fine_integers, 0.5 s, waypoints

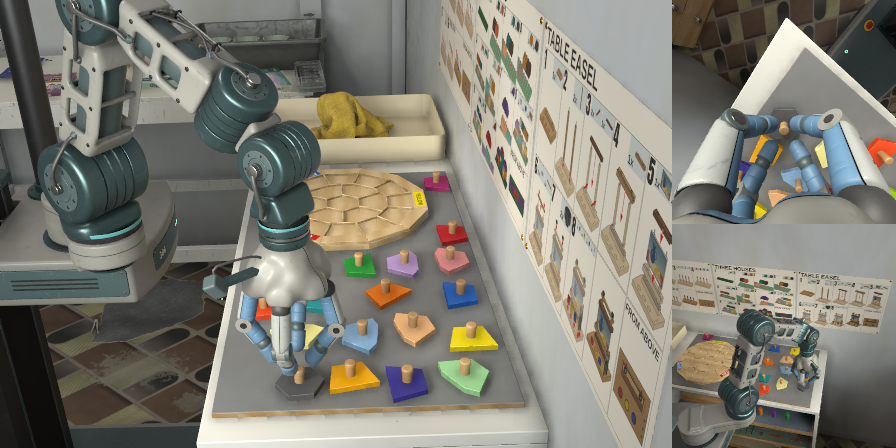R 412 -347 69, 0 0 -100, 13 99 0, 28, tips 0 -23 157, 24 0 158, 0 24 158, -24 0 158. Base. Camera 490 -1137 655, -2 89 -46, 100 1 -3
41211,-34745,6859,-1992,-31347,5,2776,0,-2310,15712,2365,0,15788,0,2366,15787,-2370,0,15787,0,0,0

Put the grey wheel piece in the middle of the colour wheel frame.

41665,-34389,5976,-1735,-31339,19,2776,0,-2317,15710,2370,0,15795,0,2372,15794,-2375,0,15795,52,0,-7
